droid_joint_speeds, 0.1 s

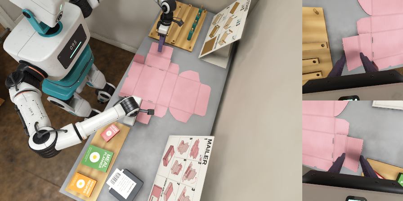R joints 105 37 -107 92 -71 73 -131, 498 -136 67, 0 19 -98, 4 -98 -19, 60. L joints 113 62 -117 92 -70 78 -153, 479 342 67, 1 -19 -98, 4 -98 19, 60. Torso joints 352. Base. Camera 629 -389 959, -9 37 -92, 94 34 5

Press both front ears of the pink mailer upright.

[0.13, 0.45, -0.01, 0.87, -0.14, -0.04, 0.44, 0.53, 0.19, 0.53, 0.01, 0.75, -0.24, 0.23, 0.30, 0.53, -0.001, 0.000, 0.000, 0.00]
